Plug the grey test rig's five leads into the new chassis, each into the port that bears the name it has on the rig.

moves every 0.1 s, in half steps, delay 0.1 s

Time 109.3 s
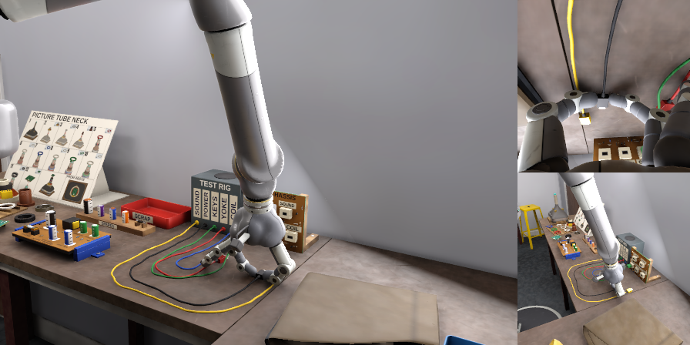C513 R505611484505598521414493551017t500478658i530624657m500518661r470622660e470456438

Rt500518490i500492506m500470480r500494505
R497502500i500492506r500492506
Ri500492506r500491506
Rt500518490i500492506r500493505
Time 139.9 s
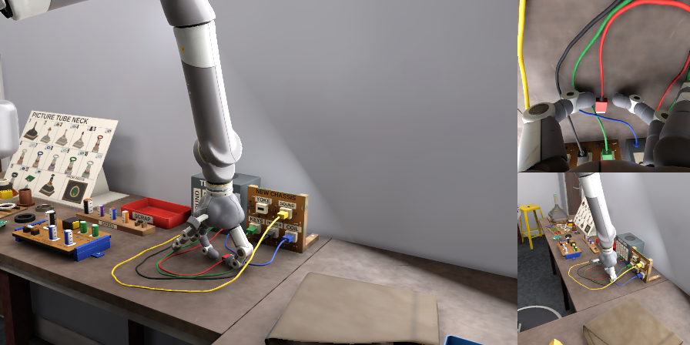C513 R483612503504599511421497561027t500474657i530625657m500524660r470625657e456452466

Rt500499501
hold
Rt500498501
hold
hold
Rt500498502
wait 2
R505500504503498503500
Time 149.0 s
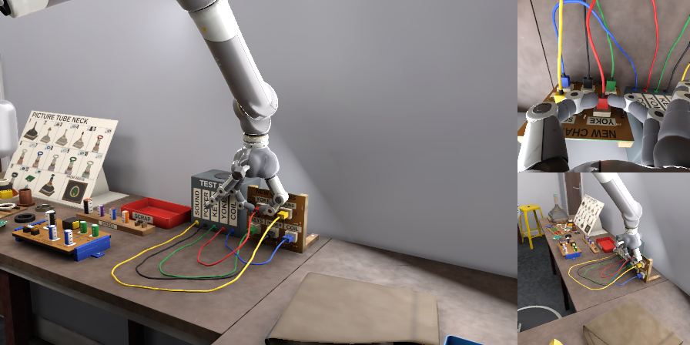C513 R502588527504599511411499545013t500480657i530623659m500516660r470622659e454450466

R503500518
R503502518
hold
hold
R501502520
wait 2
R498502511t500510495i500503498m500483491r500502498
R495502503t500500499i500501500m500499500r500501500
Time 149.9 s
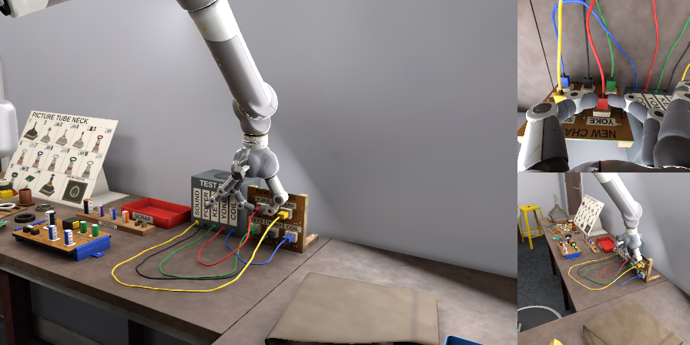C513 R502588527505599512411499545013t500479657i530623659m500516660r470622659e454450466

R495502503t500498500m500501500
R497500503t500498500m500502500r500501499
R499500502t500497500m500503500r500499501
R500498500i500501499m500503500r500501500
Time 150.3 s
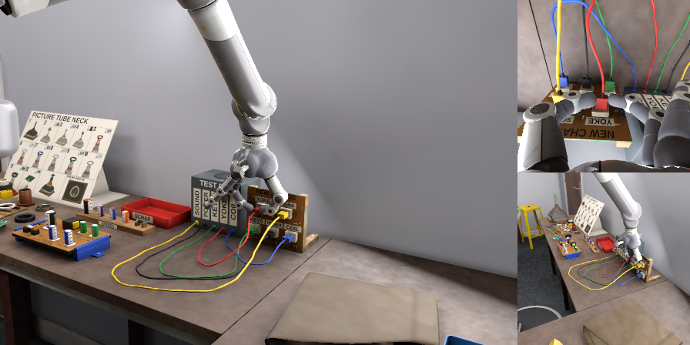C513 R502588527505599512410499544018t500476657i530621660m500517660r470623659e454449466

R497490492r500499501
R493474483r500500499
R491448479t500501500i500503497m500502500r500501499
R491428479i500504497m500502500r500503497
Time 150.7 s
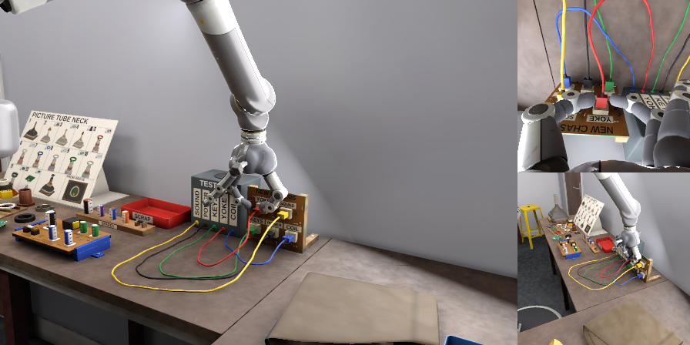C513 R500584524505599512410499544022t500474657i530620661m500520660r470620661e454446465

R492422482t500501501i500504496
R492426485r500505496
R495444490
R498466493
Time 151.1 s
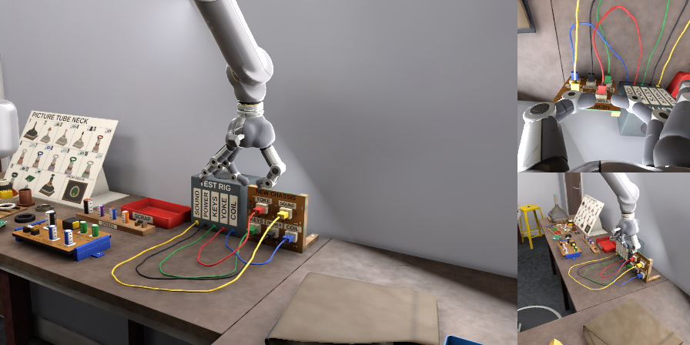C513 R499568521505599512410499544023t500475658i530623658m500522660r470622659e449433458

R498486496
R500494500
hold
hold
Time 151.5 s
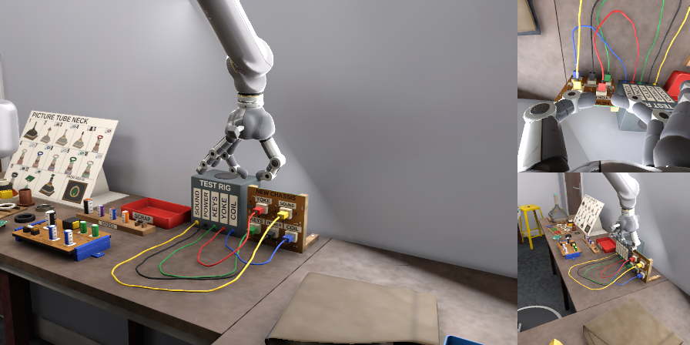C513 R499565520505599512410499544023t500475658i530624657m500522660r470625657e447430457

hold
hold
hold
hold
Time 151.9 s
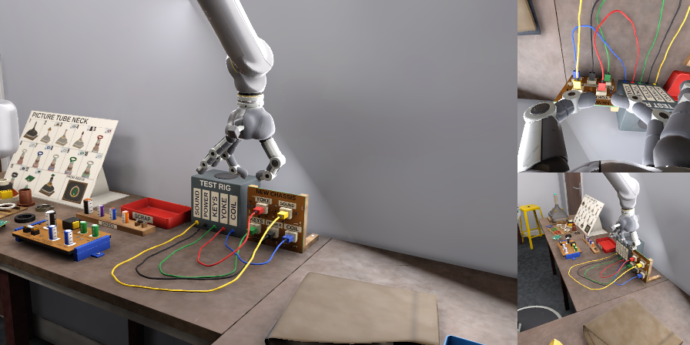C513 R499565520504599512410499544023t500475658i530624657m500522660r470625657e447430457

hold
hold
hold
hold
